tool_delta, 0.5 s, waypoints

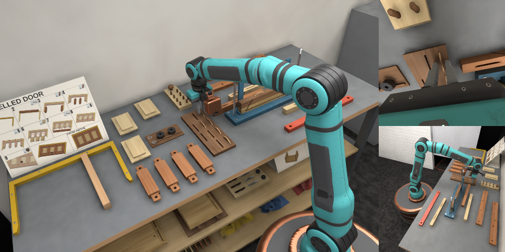R -16 873 1105, 1 100 0, 88 -1 47, 18. Base. Camera 915, -5 66 75, 100 8 0

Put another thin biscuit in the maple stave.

R499500512501500499500
